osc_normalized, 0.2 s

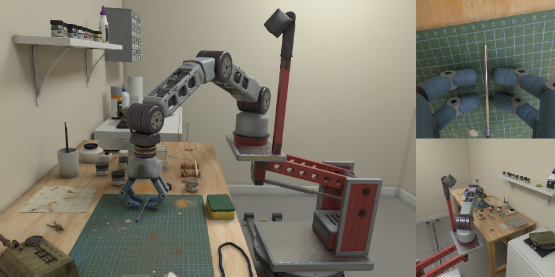R 737 621 2, 1 1 -100, -99 12 0, 18, tips 18 -17 131, 18 17 131, -18 17 130, -18 -17 130. Base. Camera 647 1461 420, -9 -96 -25, -100 8 5

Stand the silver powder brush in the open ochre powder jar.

[0.001, 0.001, -0.003, 0.000, 0.000, 0.000, 0.72, 0.000, 0.000, 0.000, 0.000, 0.000, 0.000, 0.000, 0.000, 0.000, 0.000, 0.000, 0.000, 0.000, 0.000, 0.000]
